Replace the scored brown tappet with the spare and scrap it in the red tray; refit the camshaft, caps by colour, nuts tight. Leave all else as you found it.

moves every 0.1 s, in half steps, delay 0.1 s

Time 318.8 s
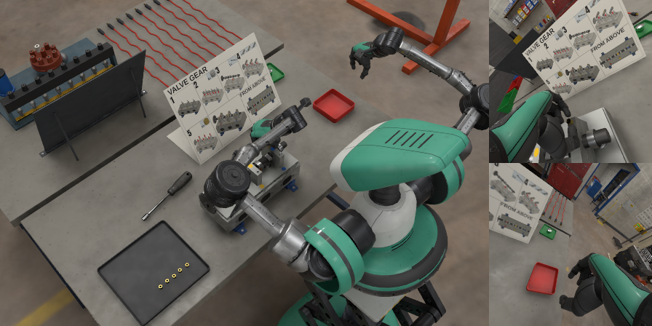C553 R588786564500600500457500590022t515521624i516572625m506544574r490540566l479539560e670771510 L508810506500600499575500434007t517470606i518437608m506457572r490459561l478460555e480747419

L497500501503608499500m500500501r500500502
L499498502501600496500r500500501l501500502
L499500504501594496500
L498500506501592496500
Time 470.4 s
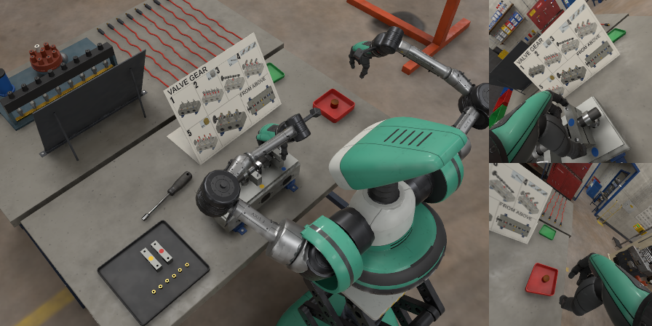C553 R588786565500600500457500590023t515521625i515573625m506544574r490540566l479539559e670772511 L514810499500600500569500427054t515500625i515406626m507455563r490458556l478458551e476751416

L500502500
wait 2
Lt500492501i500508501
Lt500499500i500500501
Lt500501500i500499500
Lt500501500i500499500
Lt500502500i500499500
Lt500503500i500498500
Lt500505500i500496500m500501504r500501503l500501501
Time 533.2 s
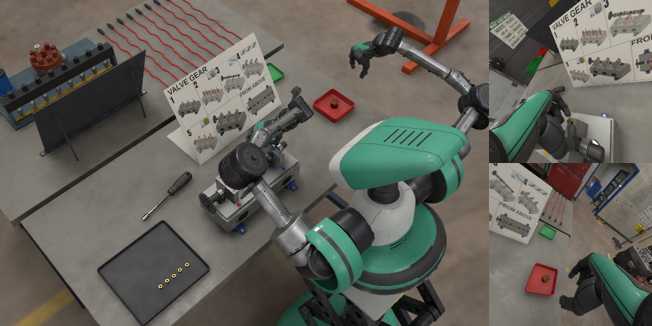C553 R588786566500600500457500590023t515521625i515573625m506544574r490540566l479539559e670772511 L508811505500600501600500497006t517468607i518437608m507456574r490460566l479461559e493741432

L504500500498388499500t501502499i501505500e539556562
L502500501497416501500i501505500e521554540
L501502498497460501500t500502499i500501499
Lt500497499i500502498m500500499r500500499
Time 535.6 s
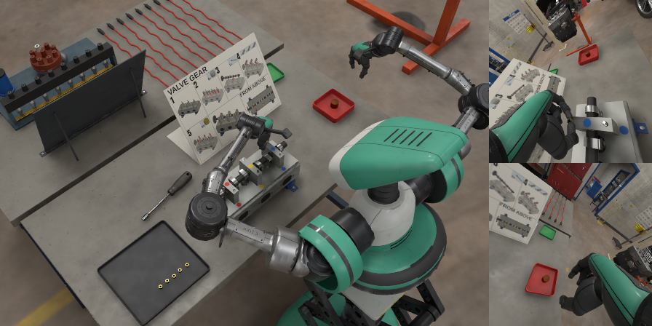C553 R588786565500600500457500590023t515521625i515573625m506544574r490540566l479539559e670772511 L507811506500600499456500410000t518465606i520444608m507455563r489457556l478458551e468763407

L502498501500606500500
L504498501500610500500
L503498499500612500500
L503498499500614500500e560506597
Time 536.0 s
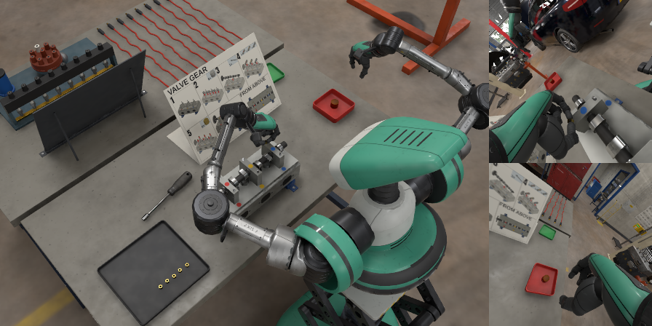C553 R588786565500600500457500590023t515521625i515573625m506544574r490540566l479539559e670772511 L508811506500600500410500457000t518465606i520444608m507455563r489457556l478458551e471771418

L503498499499614502500t500495498i500507496
L503498497499614502500t500498499i500502499
L501498496499606502500t500501500i501500500e585484581
L501498498499566504500t500502500i501499500
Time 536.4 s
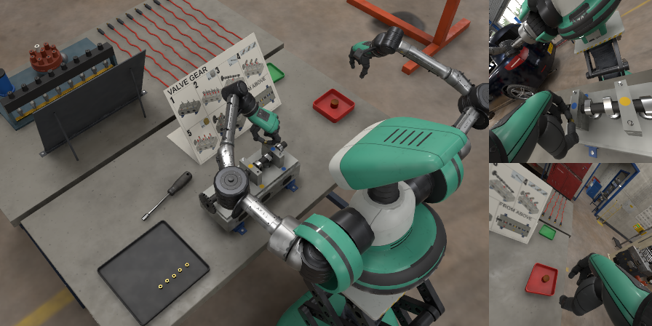C553 R588786565500600500457500590023t515521625i515573625m506544574r490540566l479539559e670772511 L509811506502600501412501548001t518465606i519444608m507455563r489457556l478458551e490771441

L500498500499518504500i500498500
L496500499499458504500t500502500i500497499
L494500500499412504500t499504500i499494500m500500502r500501501l500501501e430504435
L494500500499390502500t499504501i499495500m500501505r501503503
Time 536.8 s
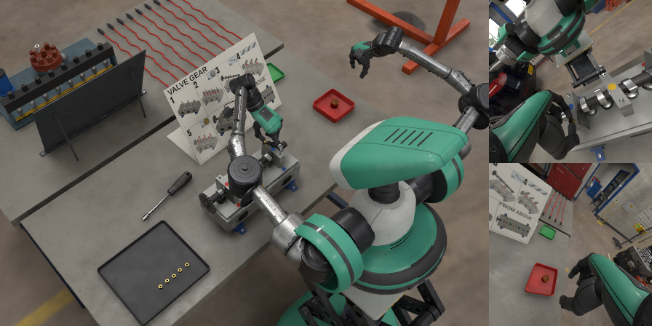C553 R588787566500600500457500590023t515521625i515573625m506544574r490540566l479539559e670772511 L509811506500600500411500545004t518468606i519441608m507455563r489457556l478458551e486771437

L496498499500386500500t500501500m500500506r500502506l501502505e421500402
L498498499500386500500t500499500m500500506r500501505l501501504
L498498499500386500500i499499500m499500505l501502504e446478399
L498500499503388499500m499501504r500500502l500500504
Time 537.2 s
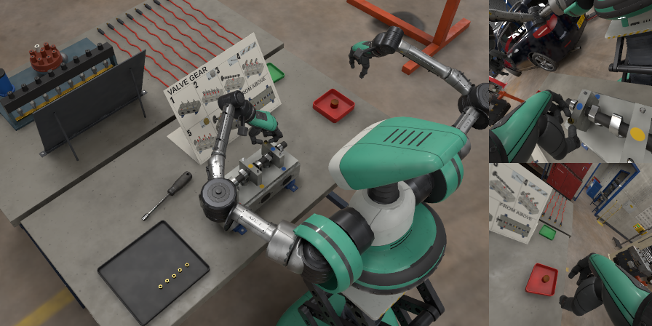C553 R588786565500600500457500590023t515521625i515573625m506544574r490540566l479539559e670772511 L508811507499600499406499465008t518470607i518437608m507456570r490460562l478461555e471769418

L499500497503390499500r500500502
L499498497503398499500m500500502r500500502l501500502e491438443
L499498497502408501500r500500502l501500501
L500498496500412500500i500501500r500500502
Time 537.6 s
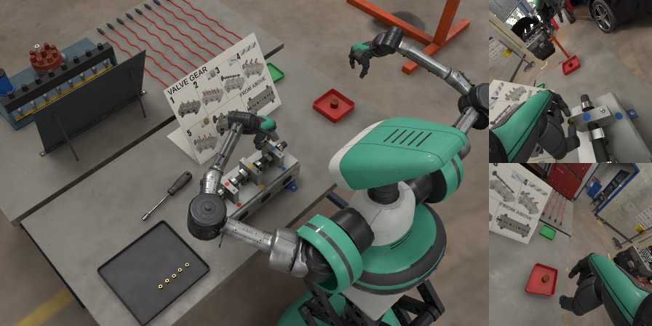C553 R587786565500600500457500590023t515521625i515573625m506544574r490540566l479539559e670772511 L507811506500600499450499413008t518469607i518436608m506457574r490460564l478461559e468761407

L501500496500410500500e522436500
L501500498501410503500
L501500498499402502500
L501500498499392502500e545454557
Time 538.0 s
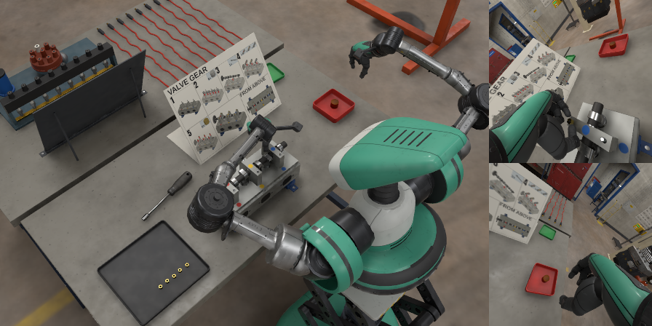C553 R588786565500600500457500590023t515521625i515573625m506544574r490540566l479539559e670772511 L508811506501600500523500403007t518469607i518437608m506456574r490460566l479461559e474746408

L501500498499388504500
L501498498499388504500e563470581
L501500496499386504500
L501500496499386504500t500499500i500502500e569496584
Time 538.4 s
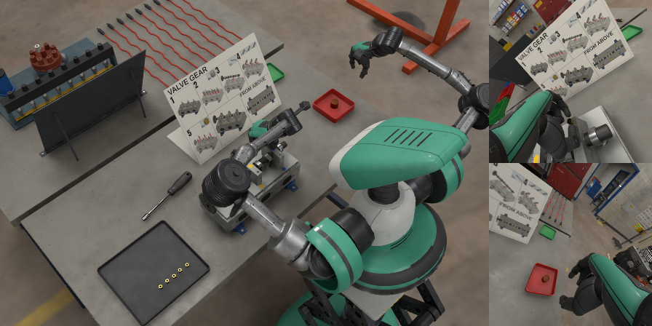C553 R588786565500600500457500590023t515521625i515573625m506544574r490540566l479539559e670772511 L508811505501600501587499451007t518469607i518437608m506456574r490460566l479461559e486740424

L505500498497386501500t500495500i501505500
L505498498497388501500i501506500
L504500500497388501500t500499500i501506500
L504500500497390501500t500503500i500506500e537558556
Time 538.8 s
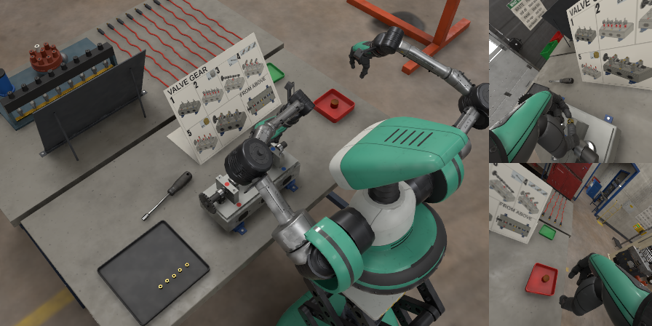C553 R588787565500600500457500590023t515521625i515573625m506544574r490540566l479539559e670772511 L508811505500600501595500532002t518466607i519442608m506456574r490460566l479461559e498745439

L503500499498424499500i500503499
L501502498498470499500t500498498i500503497m500500499
Lt500494497i501505496m500500497r500500498l500500498e499510504
Lt501492496i502507495r500500497
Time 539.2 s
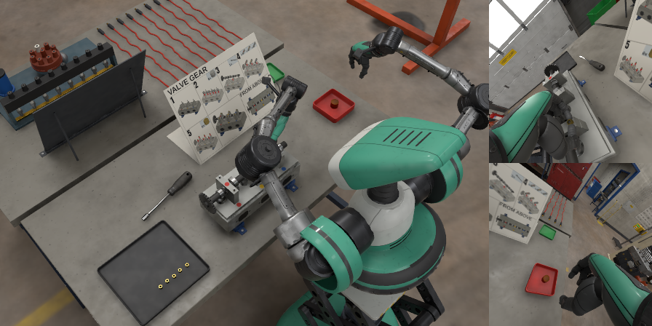C553 R587786566500600500457500590023t515521625i515573625m506544574r490540566l479539559e669772511 L508811505500600500572500570002t518467606i519444608m506456574r490460566l479461559e501751444

Lm500500497r500500497l501500497
L502500501500502500500t500496499i501506498m500500497r500500497
L500498500500538500500t500498500i500504499m500500497r500500497l501499498e492478486
L497498501500582500500i500505498m500500497r500500497l500500498e482450463
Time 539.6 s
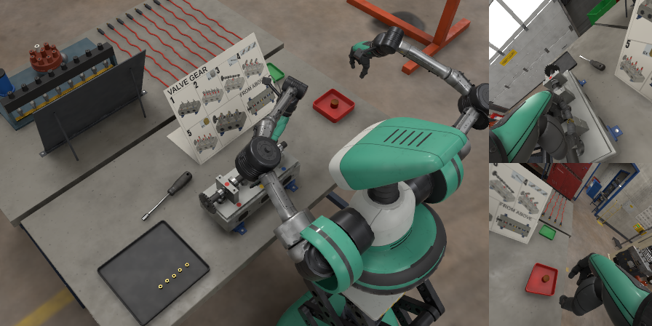C553 R588786565500600500457500590023t515521625i515573625m506544574r490540566l479539559e670772511 L508811505500600500574500567001t518466606i519444608m506456570r490460562l479461556e500750443

L498500499501606498500t500497499i501506497m500500497r500500497l500500498
L498500499501612498500t500496498m500500497r500499497l500500498
L500500500500614500500t500495497i501507496m500500497l500499498
L499500502500614500500t500494497m500500497r500499498l500499498
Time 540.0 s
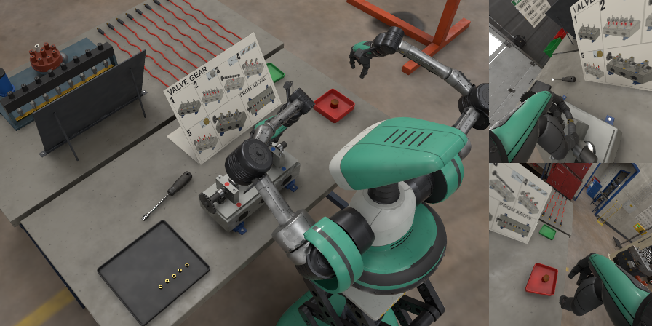C553 R588786565500600500457500590023t515521625i515573625m506544574r490540566l479539559e670772511 L508811505500600500600500495000t518466606i519445608m506456566r490460558l479460553e490743430

L499500502501612498500i501508496m500499498r500499499e438502421
L500500500501612498500r500499499l500499499
L502500501501612498500m500499499l500499499
L502500501501612498500r499499499e450536428
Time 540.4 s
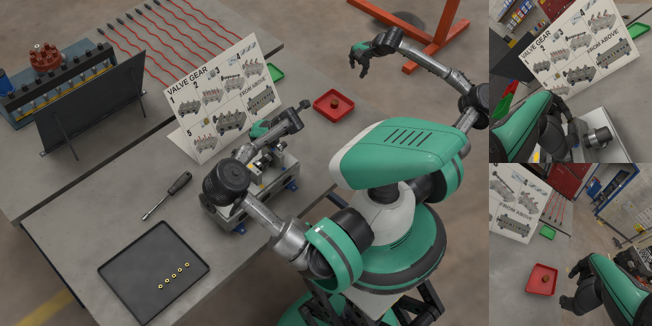C553 R588786565500600500457500590023t515521625i515573625m506544574r490540566l479539559e670772511 L507811506500600499563500423001t519465606i519444608m506455563r490459557l478459552e476746413

L502500501501606498500
L502500501503596499500
L500500500503590499500
L500498500501590498500
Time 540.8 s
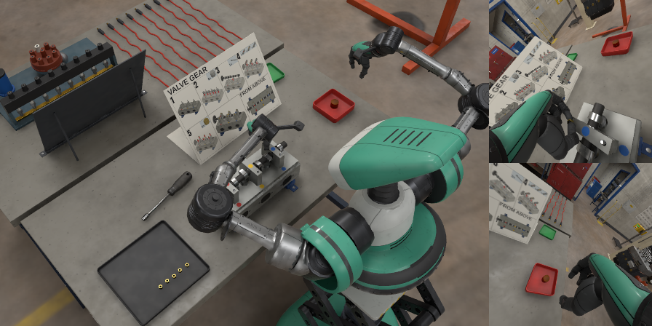C553 R588786566500600500457500590023t515521625i515573625m506544574r490540566l479539559e670772511 L508811506499600500493500400001t518465606i519445608m506455563r490458556l478458551e469755405

L500498500499590497500e489570519
L499500502499596497500
L499500502501602498500
L500498500501608498500e526538574
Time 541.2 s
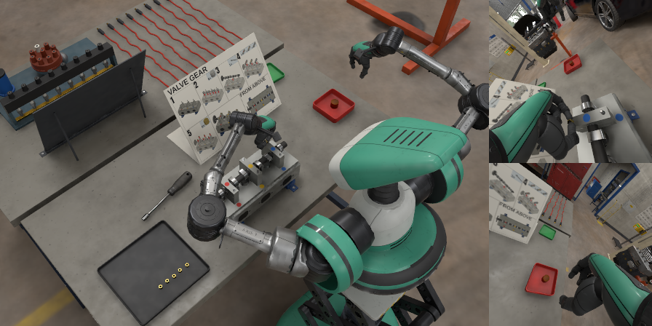C553 R588786565500600500457500590023t515521625i515573625m506544574r490540566l479539559e670772511 L508811506499600500430499428001t519466606i519445608m506455563r490458556l478458551e469769412

L500500500499612497500
L500500500498614499500e557512598
L501500498498614499500t499495497r500499500
L501500498498612499500t500498499i501504498
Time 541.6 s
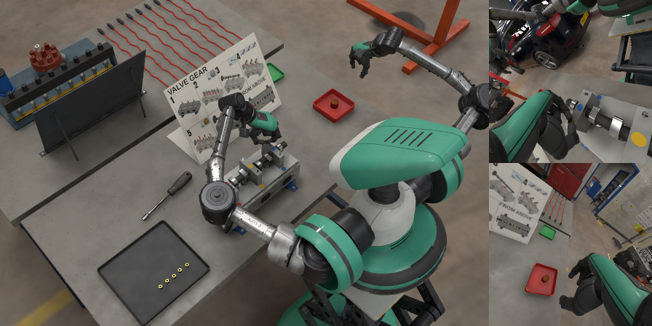C553 R588786565500600500457500590023t515521625i515573625m506544574r490540566l479539559e670772511 L508811506499600501400499502001t519465606i519445609m506455563r490458556l478458551e480772431

L501500498497612501500t500501500i500499500r500501500e589486589
L501500498497580501500r500501500
Lt500502500i500498500
L498500499497476501500t500503501i500498500
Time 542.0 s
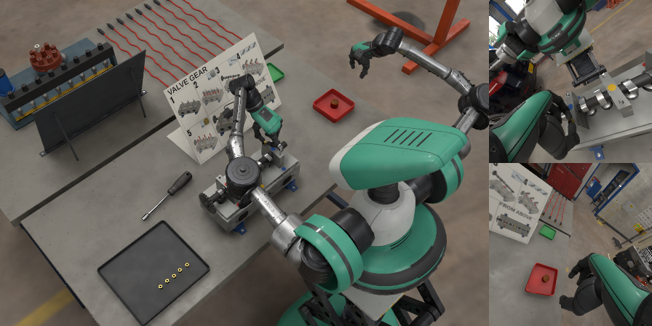C553 R588787566500600500457500590023t515521625i515573625m506544574r490540566l479539559e669772511 L509811506501600501422500563002t519467606i519443609m506455563r490458556l478458551e492770443

L496500500499424502500t500504500i499496500e442502449
L496500500500396500500t499503500i499493500m500501505r500500503l500500503
L496498499498388499500t499500500i499493500m500502507r500501504l500501503e422502407
L496498499499386497500t499499500m500502508r500501507l501502506
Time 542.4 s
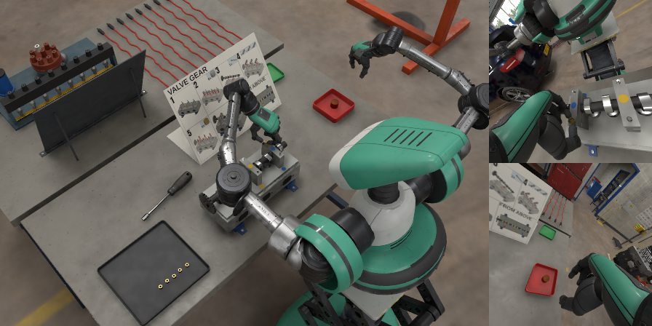C553 R588786565500600500457500590023t515521625i515573625m506544574r490540566l479539559e670772511 L508811507499600501403499523008t519470606i518439608m506455564r490458557l478459552e482771434

L498498499501386498500m500500506l501501503e441486401
L499498497501388498500i500501500m500499504r500500504l500500503
L499498497501392498500i500502500m500499503r500500502l500500502
L499498497503398499500r500500502e487440438
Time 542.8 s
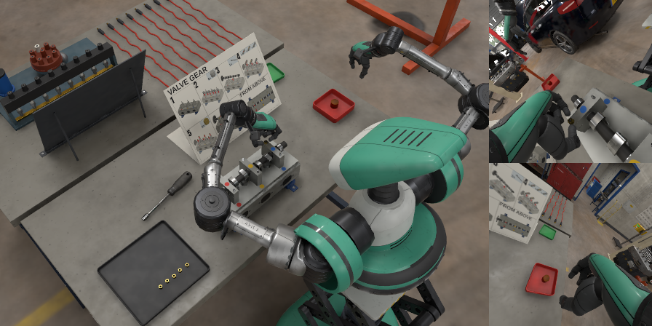C553 R588787565500600500457500590023t515521625i515573625m506544574r490540566l479539559e670772511 L508811506499600499423499436009t518470606i518435608m506456573r490460564l478460557e469767411

L501498498503404499500m500500501
L501498498501408498500l501500501
L501500498500410500500
L499500497499410502500l500501501
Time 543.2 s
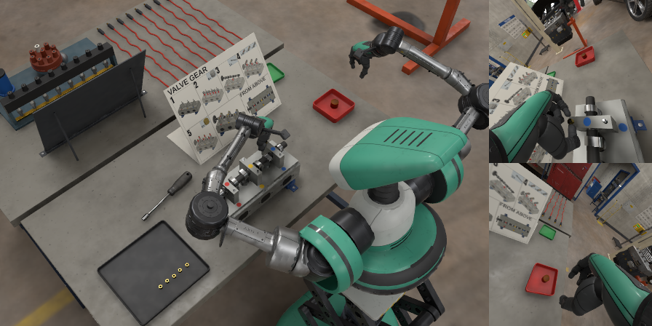C553 R588786565500600500457500590023t515521625i515573625m506544574r490540566l479539559e670772511 L508811506501600499482500402008t518469606i518436608m506456574r490460566l479460559e470753405

L499500497499404502500
L501500498499396502500
L501498498501390503500e549460568
L501498498499388504500
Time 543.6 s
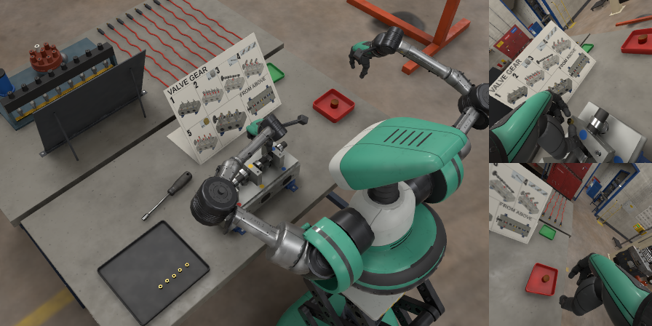C553 R588786565500600500457500590023t515521625i515573625m506544574r490540566l479539559e670772511 L508811505501600500552499415008t518469606i518437608m506456574r490460566l478461560e477744414

L501500498499388504500e565478584
L503500499499388502500i500501500
L503498497497388501500t500495500i501505500e566504580
L503498497497388501500
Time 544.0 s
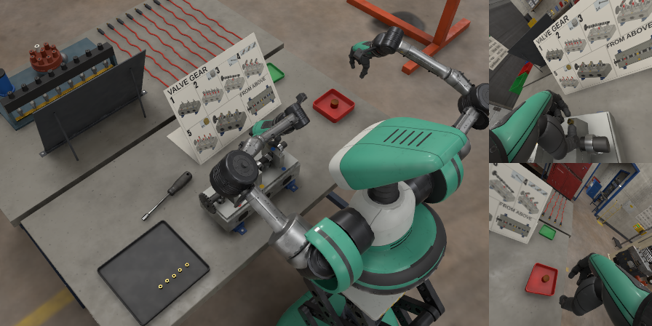C553 R588786565500600500457500590023t515521625i515573625m506544574r490540566l479539559e669772511 L508811505501600501598499481007t518469606i518437608m506456574r490460566l478461560e491742431

L505500498497388501500i501505500
L504500500497388501500t500502500i500505500
L503500499497418501500i500505500e528546545
L503500499498462499500t500501499i500501499
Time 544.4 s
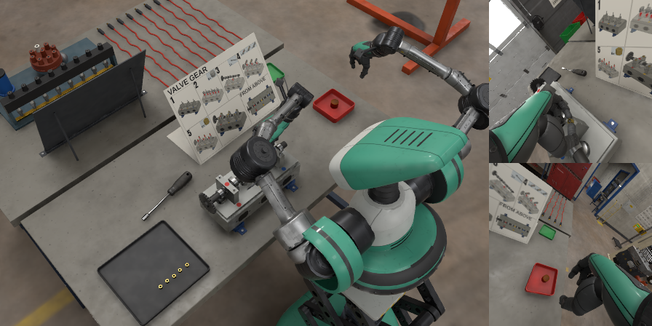C553 R588786565500600500457500590023t515521625i515573625m506544574r490540566l479539559e670772511 L508811505499600501582500557002t518467607i518443609m506456574r490460566l478461560e500750442

Lt501497498i501503497m500500499r500500499l501500499
Lt501493497i501505496m500500497r500500497l501499497
Lt500493497i501506496
Lt500494497m500500497r500500497l501500497
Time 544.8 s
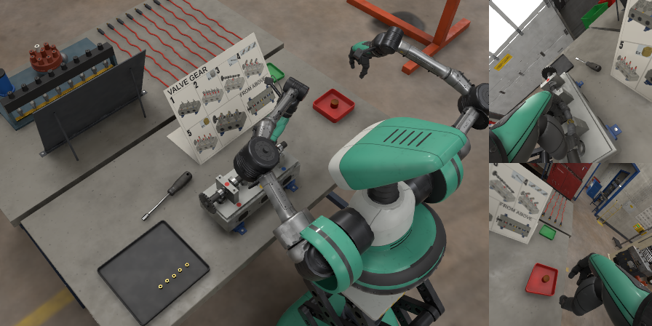C553 R588786565500600500457500590023t515521625i515573625m506544574r490540566l479539559e670772511 L508811505500600500577500564001t518466606i519444607m506456572r490460564l479461558e500751443

L502498501500510500500t500492496i502509495m500500497r500500497l501500498
L500498500500550500500t500491496i502510495m500500497l501500498e491466478
L498500499500590500500m500500497r500500497l500500498e476450457
L498500499500608500500i502511494m500500497l500500498
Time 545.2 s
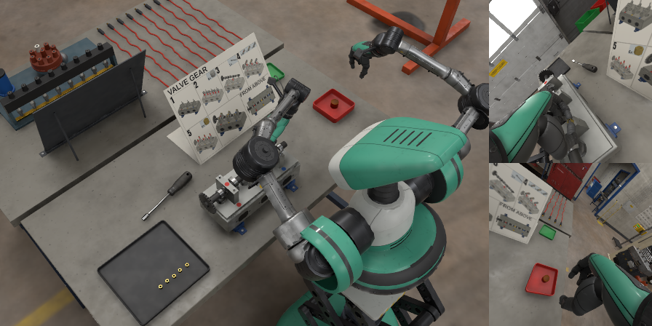C553 R588787565500600500457500590023t515521625i515573625m506544574r490540566l479539559e670772511 L508811505500600500590500544000t518465606i519444608m506456568r490460561l479461555e497746438

L497500501500612500500t501491496m500500497r500499497l500500498
L497500501501612498500m500500497l500499498
L499498502501610498500
L499500504500610500500m500499498r500499498l500499499e437510419
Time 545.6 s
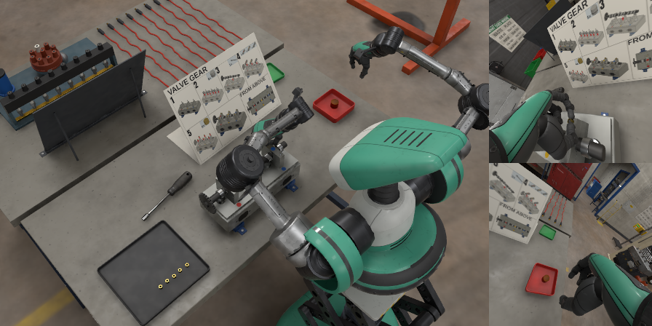C553 R588786565500600500457500590023t515521625i515573625m506544574r490540566l479539559e670772511 L508811505500600500593500464000t517465606i525446608m506456565r490459558l479460552e484743424

L499500504500612500500
L499498502500610500500
L501498503501608498500t503491495i496509494r499499499l500499499e454540434
L501498503501600498500
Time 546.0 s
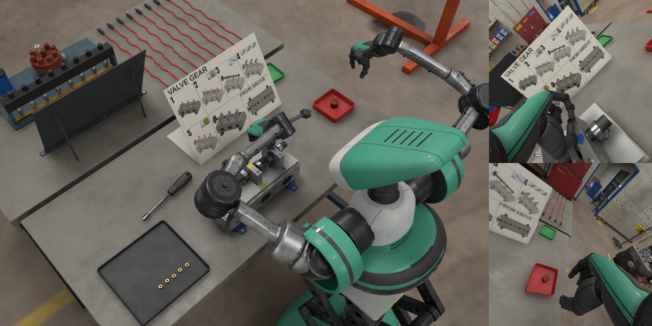C553 R588786565500600500457500590023t515521625i515573625m506544574r490540566l479539559e670772511 L507811506500600500546500411000t516465606i525446608m506455563r490458556l478459551e474748411

L501498503501592498500
L501500503501590498500t504490495i496510493r500499500e481548489
L497500503501588498500t502489495i496507496e490540505
L494500504501590498500t501489495i498509495
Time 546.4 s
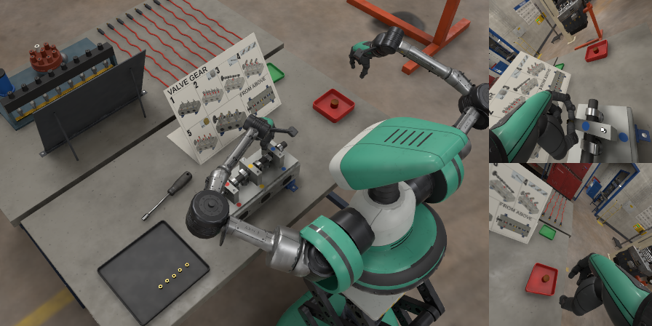C553 R588786565500600500457500590023t515521625i515573625m506544574r490540566l479539559e670772511 L509811506500600500468500405000t519464606i521447607m506455563r490457556l478458551e469759406

L492500504498596499500
L492500504498602499500e515546561
L492500505499606497500t497490494i503512492
L494500504499610497500e545524591
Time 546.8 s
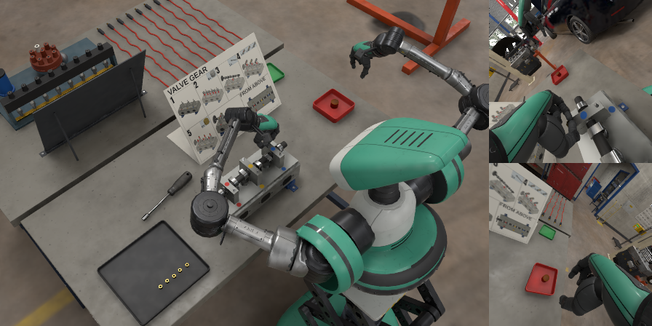C553 R588786565500600500457499590023t515521625i515573625m506544574r490540566l479539559e670772511 L509810506499600500413499450000t523462606i519446609m506455563r490457556l478458551e471768417

L494502504499612497500t496492495i502511493
L496502505498612499500
L496502505497612501500e587494599
L499502504497602501500t497496498i500512492
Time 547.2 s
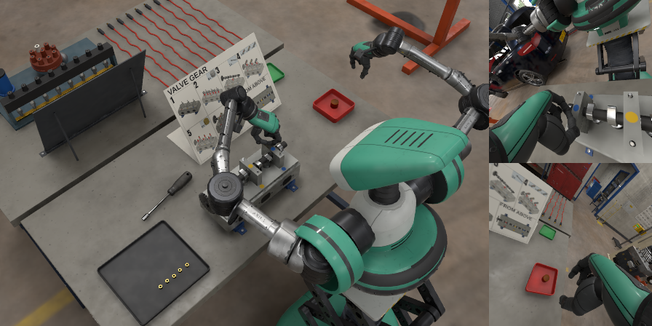C553 R588786565500600500457499590023t515521625i515573625m506544574r490540566l479539559e669772511 L509810505500600501402500520000t524457603i521446609m506455563r490457556l478458551e481771432

L500502504496560500500t496500500i499508494m500500502r500501502l500501501
L500502506496508500500t495507503i498499498m500501507r500501504l501502505
L499504508497452501500t494511503i498492499m500500508r500503507l500501506
L498502510498416499500t494512503i499491499m500501507r500502507l501501507e442502444
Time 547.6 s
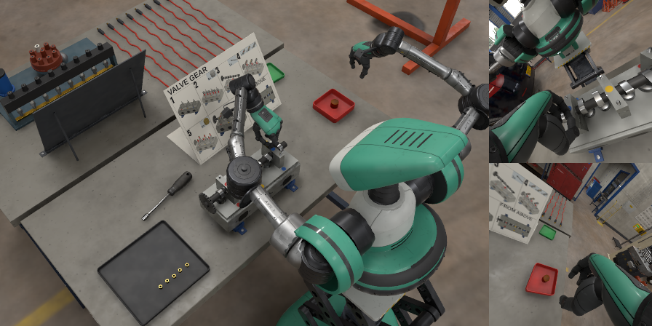C553 R588786565500600500457499590023t515521625i515573625m506544574r490540566l479539559e669772511 L508811505500600501417499556000t523457603i519444608m507456568r490458559l478460554e488770439

L502502507498436499500t494514504i499492500m500500505r500501505
L503500503496474499500t495508502i499497500
Lt499502501r500500502
Lt500498500i500501500r500500501
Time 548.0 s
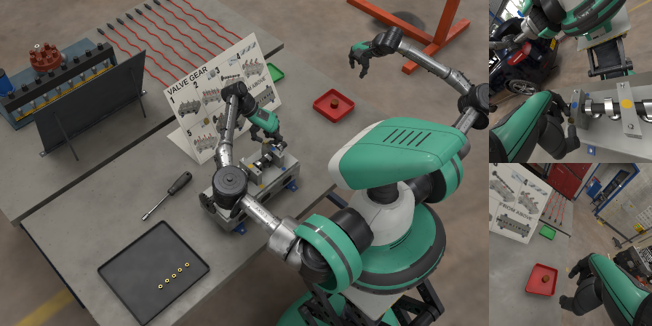C553 R588787566500600500457500590023t515521625i515573625m506544574r490540566l479539559e670772511 L508811507500600500403500523010t517471607i518436607m507456574r490460565l479461559e482770434

Lt501498500
hold
L499500497
L499500497
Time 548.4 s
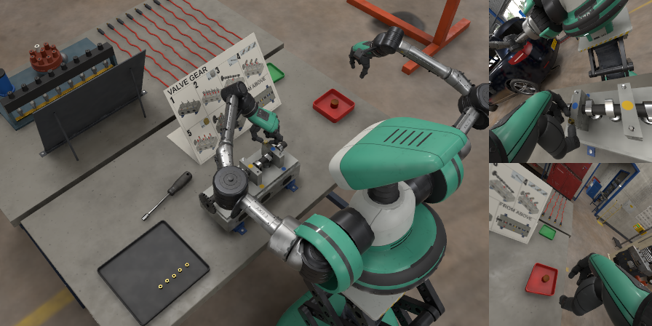C553 R588786565500600500457500590023t515521625i515573625m506544574r490540566l479539559e670772511 L508811506500600500403500522008t517469607i518436607m507456574r490460566l479461559e482770434

hold
hold
L499500497500472500500
L498500499500446500500t500498500i500502501
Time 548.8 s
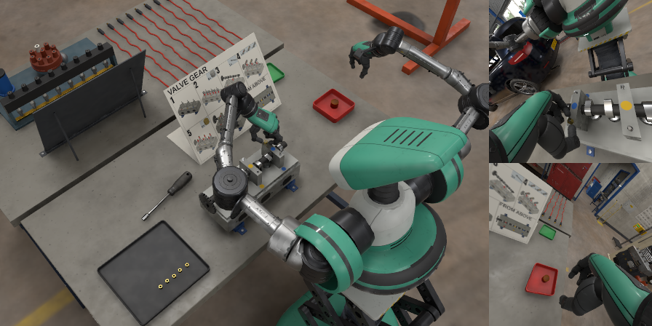C553 R588787566500600500457500590023t515521625i515573625m506544574r490540566l479539559e670772511 L508811506500600500401500515008t517469607i518436607m507456574r490460566l479461559e480770432

L498498499500460500500t500496500i500505501
L498498499502488501500
L500498500502504501500t500497500i501506500
L502500501500510500500
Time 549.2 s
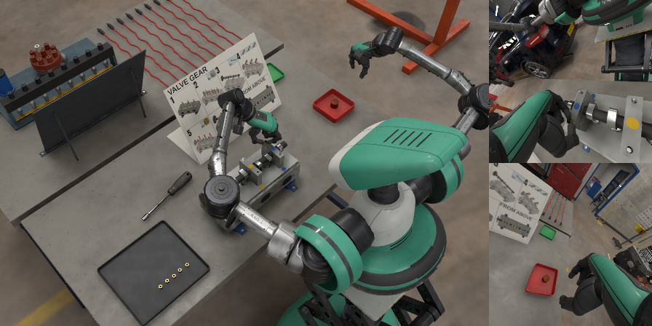C553 R588786565500600500457500590023t515521625i515573625m506544574r490540566l479539559e670772511 L508811506500600500400500498002t517466607i518440609m507456574r490460566l479461559e477771427

L502500501500536500500t500498500i500500499e525496531
L501500498500562500500t500502499i500502499
L501500498500574500500t500498497i501507496m500500499r500500499l500500499
L503502499500572500500t500496497m500500498r500500498
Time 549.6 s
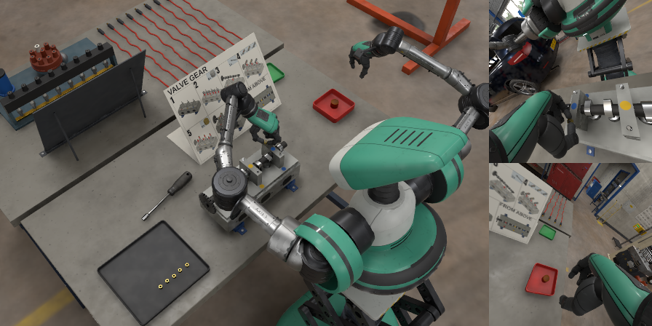C553 R588786565500600500457500590023t515521625i515573625m506544574r490540566l479539559e670772511 L508811506500600500405500530001t517466606i518442608m507456574r490460566l479461559e482770433

Lt500498500i500501499m500500499r500500499
L498500499497506501500t500500502i500498501m500500501r500500501l500500501
L498500499499494502500t500501502i500496501
L500500500500494500500t500503502i500496500
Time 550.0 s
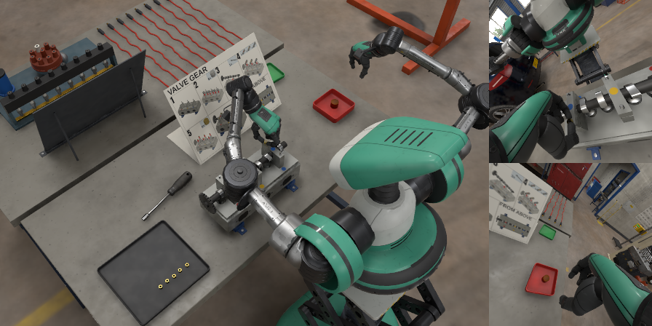C553 R588786565500600500457500590023t515521625i515573625m506544574r490540566l479539559e670772511 L508811506500600500414500551001t518465607i518442608m507456573r490460565l478461559e489770440

Lt499503500i499496500e497492497
hold
Lt500502500
Lt500499500
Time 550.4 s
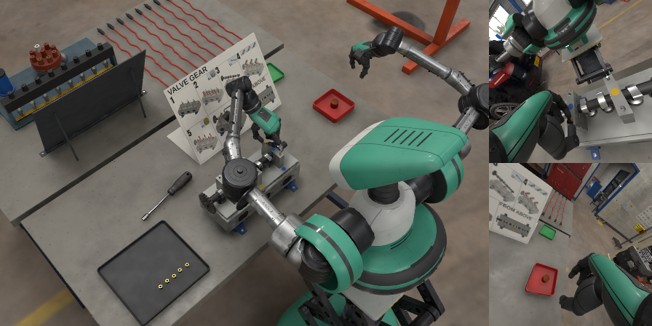C553 R588786565500600500457500590023t515521625i515573625m506544574r490540566l479539559e670772511 L508811506500600500413500549006t517468607i518438608m507456574r490460566l478461560e488769440

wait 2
L502498501
Li500499501
hold
L500500500t500501500i500499500
hold
Li500499499
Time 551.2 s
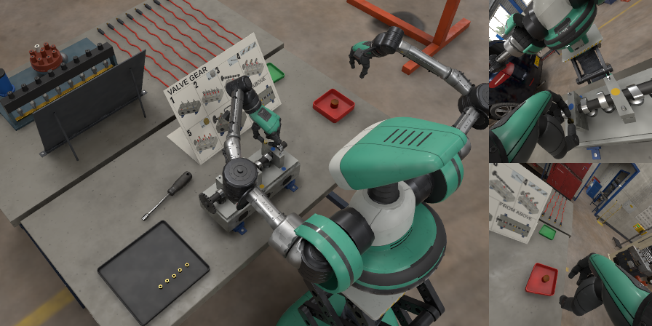C553 R588786565500600500457500590023t515521625i515573625m506544574r490540566l479539559e670772511 L508811506500600500413500549006t517468607i518437609m507456574r490460566l478461560e489769440

L500490500
L500474500
L492462486500492500500t500501499
L478462468500478500500i500501500
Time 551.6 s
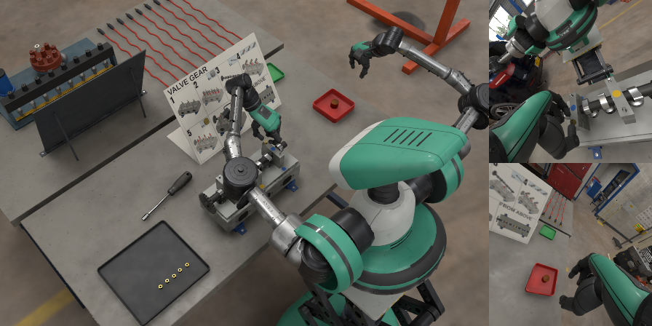C553 R588787566500600500457500590023t515521625i515573625m506544574r490540566l479539559e670772511 L508806505500600500412500547007t517468607i518436608m507456574r490460566l478461560e488768439

L458470446500458500500
L443480430500442500500e416494383
L437490419500432500500
L436496414500428500500
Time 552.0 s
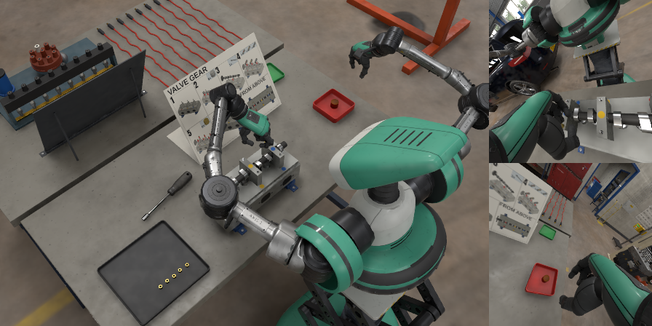C553 R588786566500600500457500590023t515521625i515573625m506544574r490540566l479539559e670772511 L499802494499600500401499516007t517469606i518437608m507456574r490460566l478461560e475767424

L438500415499426497500
L437498417499428497500e471506355
L435498416501428498500e488504357
L436498414500428500500e503508356
